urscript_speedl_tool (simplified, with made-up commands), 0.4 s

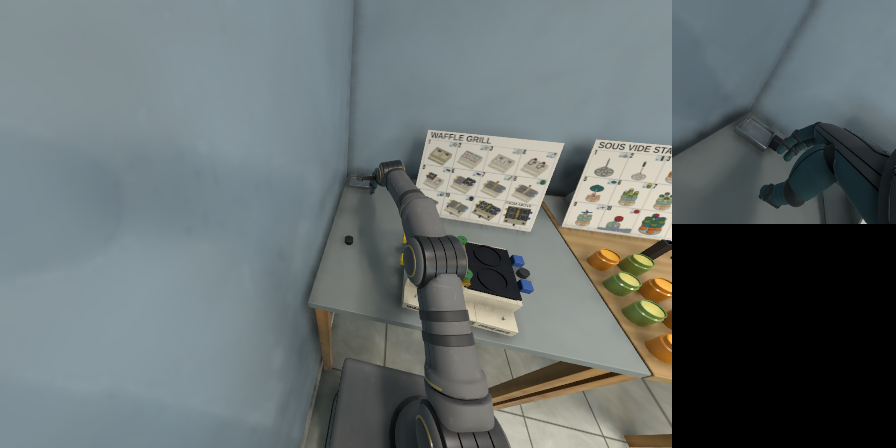R 139 501 692, -15 96 24, 25 -20 95, 42, tips 12 12 105, 20 67 106, 5 67 106. Base. Camera 594, 0 71 70, 100 0 0

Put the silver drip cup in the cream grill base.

speedl(in_tool([-0.007, -0.008, 0.040, 0.00, 0.00, 0.00]), a=5)
rq_move(121)
set_thumb([0.000, 0.000, 0.000])
set_index([0.000, 0.000, 0.000])
set_middle([0.000, 0.000, 0.000])
set_base([0.000, 0.000, 0.000])
